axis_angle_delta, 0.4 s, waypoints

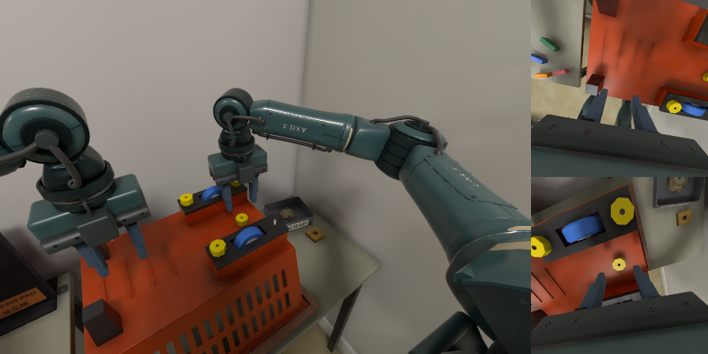R 494 -181 319, 0 0 -100, 1 -100 0, 49. L 401 46 367, 0 0 -100, 13 -99 0, 42. Base. Camera 108 -41 664, 73 -38 -57, -46 -89 0

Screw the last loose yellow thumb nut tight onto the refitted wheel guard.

right position: 0.0 0.0 -5.4; rotation: 0.00 0.00 1.00 0.5; gripper: 4.1
left position: 0.0 0.0 0.0
base: 0.0 0.0 0.0
